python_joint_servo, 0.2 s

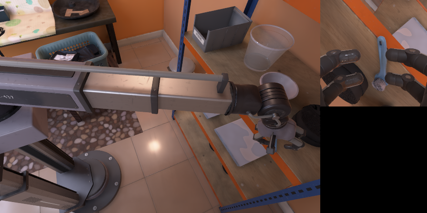R joints 28 149 149 0 -58 -160, 854 -427 44, 47 -25 -84, -55 67 -51, 30, tips 18 -23 131, 18 23 131, -18 23 130, -18 -23 131. Torso joints 870. Camera 398 -491 601, 21 51 -83, 92 -38 0
arm.servo_j([0.487, 0.149, 0.149, -0.005, -1.007, -2.798])
arm.gripper.move(0.030)
arm.move_thumb(0.018, -0.023, 0.131)
arm.move_index(0.018, 0.023, 0.131)
arm.move_middle(-0.018, 0.023, 0.130)
arm.move_ring(-0.018, -0.023, 0.131)
torso.move(0.870)

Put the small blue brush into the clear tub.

arm.servo_j([0.487, 0.151, 0.151, -0.002, -1.019, -2.797])
